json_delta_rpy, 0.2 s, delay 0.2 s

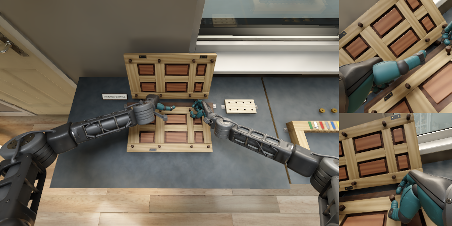R 523 -120 44, 18 68 -71, 96 -26 -1, 10, tips 18 29 106, 18 65 107, 7 44 74, -10 40 66. L 519 72 78, 1 0 -100, -99 11 -1, 0, tips 109 -41 66, 20 -42 64, 5 -40 64, -10 -38 58. Base. Head 0 69. Camera 216 0 786, 36 0 -93, 0 -100 0

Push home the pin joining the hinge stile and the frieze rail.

{"right": {"position": {"x": -9.8, "y": -25.8, "z": 18.3}, "rotation": {"roll": -0.6, "pitch": 0.0, "yaw": 0.4}}}
